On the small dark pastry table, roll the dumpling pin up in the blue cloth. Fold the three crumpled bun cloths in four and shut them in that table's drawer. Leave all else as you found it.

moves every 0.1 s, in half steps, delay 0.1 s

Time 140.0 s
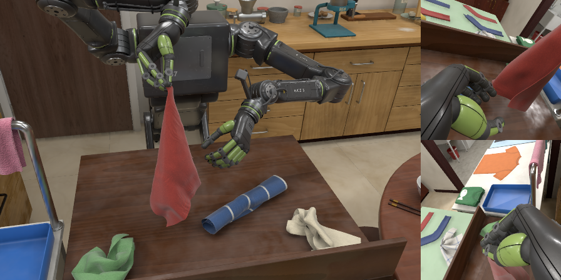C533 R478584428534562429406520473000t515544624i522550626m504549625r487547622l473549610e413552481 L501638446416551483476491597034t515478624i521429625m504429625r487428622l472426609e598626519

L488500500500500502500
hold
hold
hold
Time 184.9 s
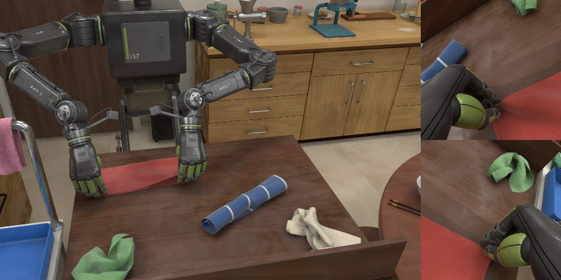C533 R428674449516598507524503403000t513543624i522551626m504552625r487551622l472553610e354597509 L483674463482598499476497597000t515462625i521448626m504451625r487450622l471448610e544618538

Rt501480500i500518500m500518500r501516499l501515499 Lt500517500i499482500m501480500r501484500l501481499
Rt500488500i499513499m500512500r501508499l500511499 Lt500511500i500487499m501488499r501491499
Rt500495500r500506499l501507499 Lm500497499r501494500l502495499
hold
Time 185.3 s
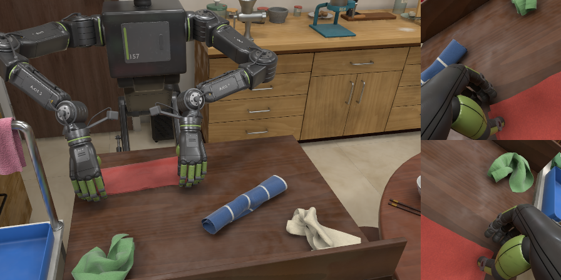C533 R428674449516598507524503403034t515522624i521571625m504571625r488569622l472573610e354597509 L483674463482598499476497597034t515478624i521429625m504428626r488431622l472427609e544618538

Li500499500r500497500
hold
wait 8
R500492502 L502492500
R500484500 L504484501
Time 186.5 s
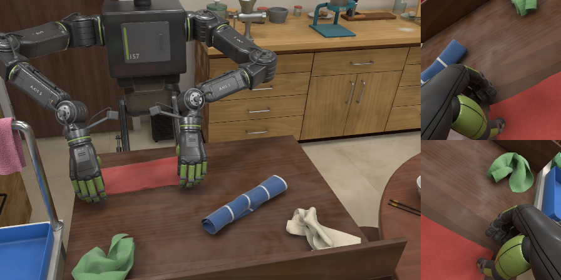C533 R428674449516598507524503403036t515521624i521572625m504572625r487573621l473575609e354597509 L483673463482598499476497597036t515479624i521428625m504428626r488427622l473425609e544618538

R498474500e502484500 L504474501
R498468500 L504470501
R498464502 L506464501
R495462503 L507462504
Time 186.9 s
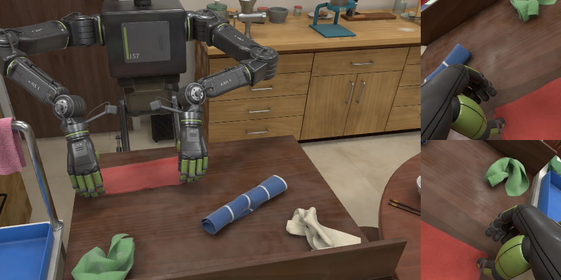C533 R427668448516598507524503403036t515521624i521572625m504572625r487573621l473575609e354594509 L483668463482598498476497597036t515479624i521428625m504428626r488427622l473425609e545615538

R495460503500498500500 L507460504500502500500
R495460503 L507460504
R495460505498498500500 L507460506498502500500
R494460507498498500500 L507460507
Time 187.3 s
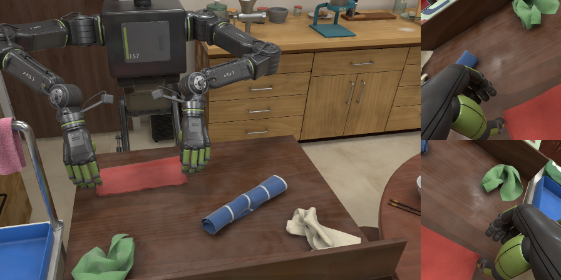C533 R426660448516598507525503403036t515521624i521572625m504572625r487573621l473575609e352591511 L485660463482598498477497597036t515479624i521428625m504428626r488427622l473425609e547612538

R494460511498498500500e490480510 L506460509498502500500
R494460511 L506460509
R493460513498498500500 L508462510500502500500
R493462515 L508462512500504500500
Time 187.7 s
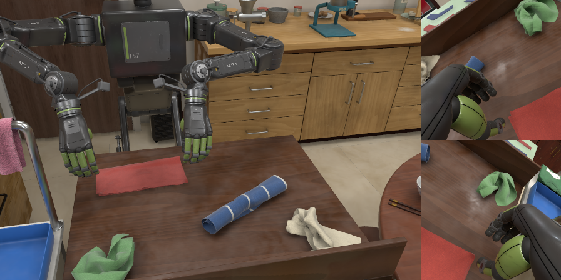C533 R425652450517598506526501404036t515521624i521572625m504572625r487573621l473575609e349587513 L486652465482598497478499598036t515479624i521428625m504428626r488427622l473425609e549608540

R493464515498498500500 L508464512e509476506
R493468513 L506468511498502500500
R496474511500498500500 L506474509
R496482509 L504480509
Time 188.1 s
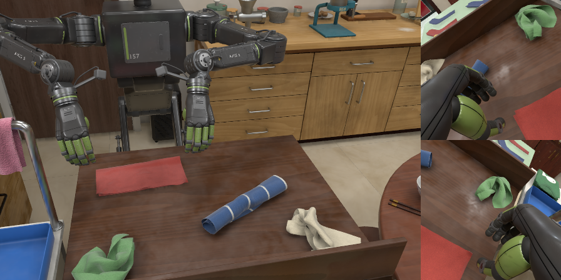C533 R423645453517598505528500404036t515521624i521572625m504572625r487573621l473575609e346585516 L488645467483598497480499598036t515479624i521428625m504428626r488427622l473425609e551604541

R499490506
hold
hold
hold
hold
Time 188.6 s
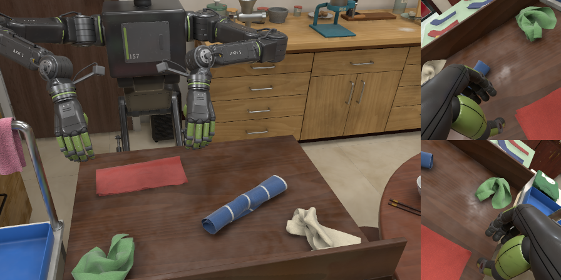C533 R423644453517598505528500404036t515521624i521572625m504572625r487573621l473575609e345585517 L488644468483598497480499598036t515479624i521428625m504428626r488427622l473425609e551603542

B499499500
B492496500
R499498504 B479489500
B465481500
B456476499
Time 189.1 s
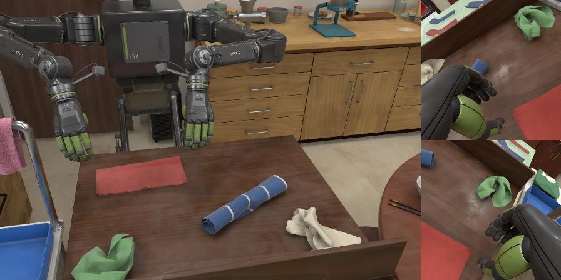C533 R421644456516598506528501404036t515521624i521572625m504572625r487573621l473575609e342585521 L486645470482598498480499598036t515479624i521428625m504428626r488427622l473425609e549603545

B453475499
B458478499
B468483500
B484491500
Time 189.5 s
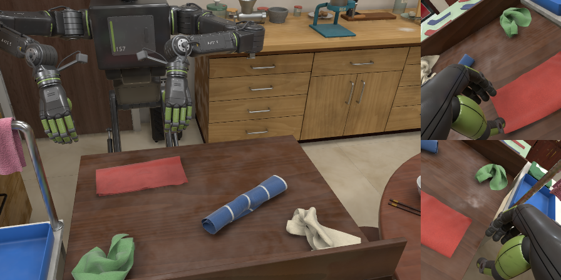C533 R405643475517598505528500404036t515521624i521572625m504572625r487573621l473575609e328585537 L470643489483599497480500598036t515479624i521428625m504428626r488427622l473425609e535603562

hold
hold
hold
hold
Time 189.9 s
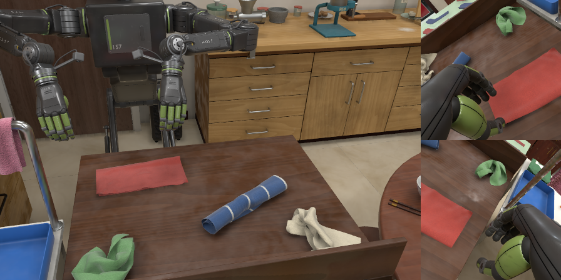C533 R404644477517598505528501404036t515521624i521572625m504572625r487573621l473575609e326585540 L469644491483598497480499598036t515479624i521428625m504428626r488427622l473425609e532603565

hold
hold
hold
hold
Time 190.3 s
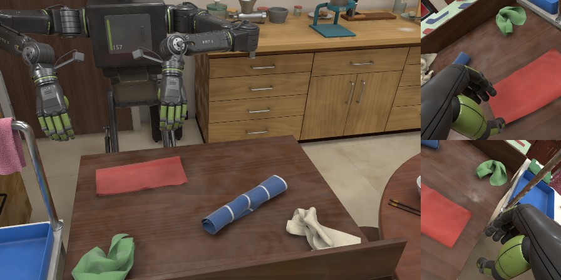C533 R403644477517598505528500404036t515521624i521572625m504572625r487573621l473575609e325585541 L468644491483598497480500598036t515479624i521428625m504428626r488427622l473425609e532603565

hold
L501498504t500499500m500502500r500501500l500501500
L503498517496500499500t500497500i500501500r500503500l500503500
L508500530493500496500t500493499i500503499m500502499
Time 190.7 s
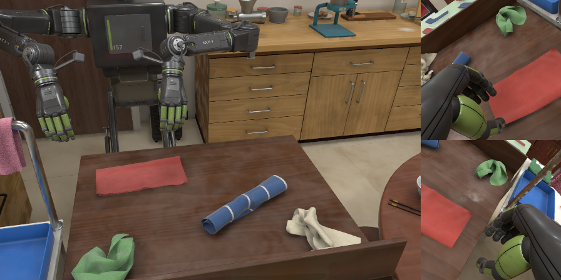C533 R403644477517598505528501404036t515521624i521572625m504572625r487573621l473575609e325585541 L468644491483598497480499598036t515479624i521428625m504428626r488427622l473425609e532603565

L513506547489500494500t500498500i500501500
L514510560485498493500t500496500i500502500m500502500
L517514567481498492500t500501500i500499500m500500501
L519518569480500490500t500496499i500502500m500501500
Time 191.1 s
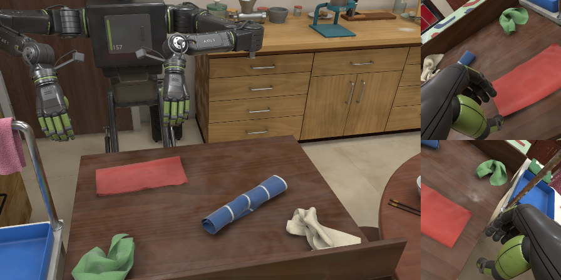C533 R403644477517598505528500404036t515521624i521572625m504572625r487573621l473575609e325585541 L471645499487598489480508598030t515475624i521429625m504431625r488430622l473428609e537605571

L519526569480500490500t500502500i500501500m500499500
L515528566479498492500e527520538
L516532562482498490500
L515532556482500490500
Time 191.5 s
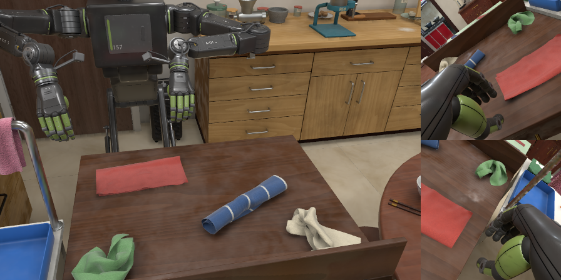C533 R403644477517598505528500404036t515521624i521572625m504572625r487573621l473575609e325585541 L475650513494596473480525595029t515474624i521431625m504430625r488430622l473428609e544609579

L514536550480500490500
L515536546480498490500m500501500
L514538542480498490500
L513540537481500492500
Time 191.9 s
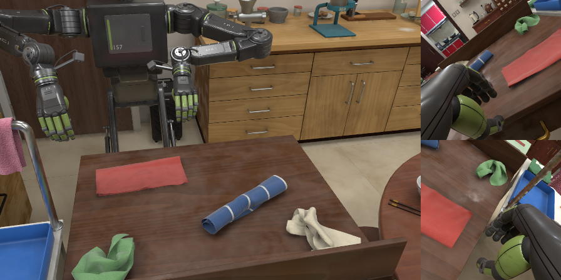C533 R403644477517598505528500404036t515521624i521572625m504572625r487573621l473575609e325585541 L479658523501591459481540590030t515475624i521431625m504430625r488430622l473428609e547616586

L514544533483500493500e503534525
L513548529483498493500e500534518
L511556525485498493500e495538515
L511562525485498493500e493542515
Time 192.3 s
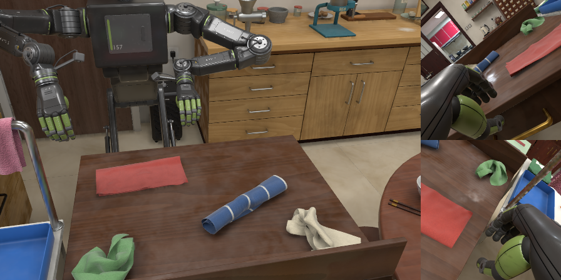C533 R403644477517598505528500404036t515521624i521572625m504572625r487573621l473575609e325585541 L482667530507585447483553583030t515475624i521431625m504431625r488430622l473428609e548624591

L510560520485498495500
L507554516487498495500
L506542511491498496500
L505532507495500497500
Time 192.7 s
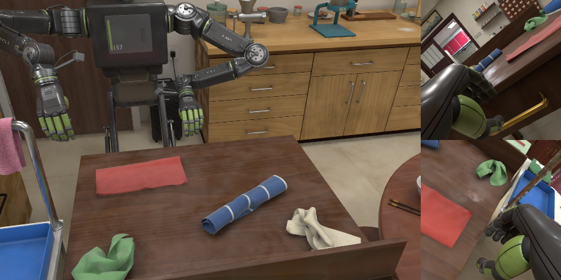C533 R403644477517598505528500404036t515521624i521572625m504572625r487573621l473575609e325585541 L484680533511578439485562577030t515475624i521431625m504431625r488430622l473428609e547633594

L501516504
L500504502498500500500
hold
hold
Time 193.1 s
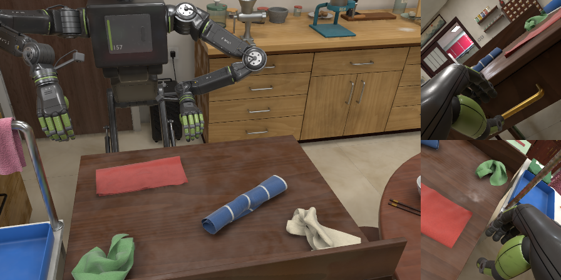C533 R403644477517598505528500404036t515521624i521572625m504572625r487573621l473575609e325585541 L485685534512576437485564575030t515475624i521431625m504431625r488430622l473428609e546636595

hold
hold
hold
L498496500
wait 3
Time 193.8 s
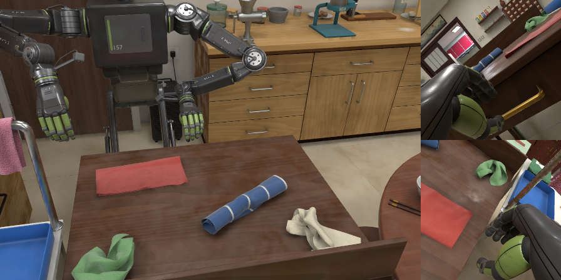C533 R403644477517598505528500404036t515521624i521572625m504572625r487573621l473575609e325585541 L485684534512576437485565575030t515475624i521431625m504431625r488430622l473428609e545636595

L500502500
L500504498
L501506496
L501508494
L501508494
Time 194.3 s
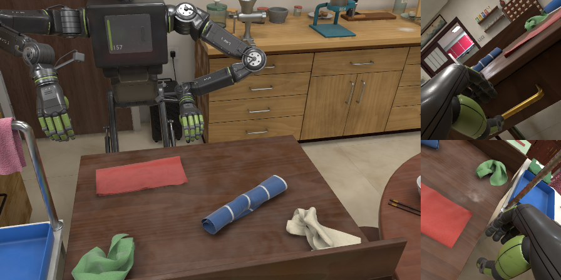C533 R403644477517598505528500404036t515521624i521572625m504572625r487573621l473575609e325585541 L485685533512576437485565575030t515475624i521431625m504431625r488430622l473428609e545636595

L501508494
L501508494e496498491
L501508494
L501506494
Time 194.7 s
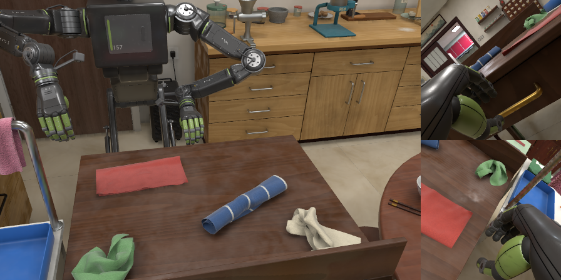C533 R403644477517598505528500404036t515521624i521572625m504572625r487573621l473575609e325585541 L485687531512576437485565575030t515475624i521431625m504431625r488430622l473428609e544637594

L501506494
L501506494
L501506494
L501506494
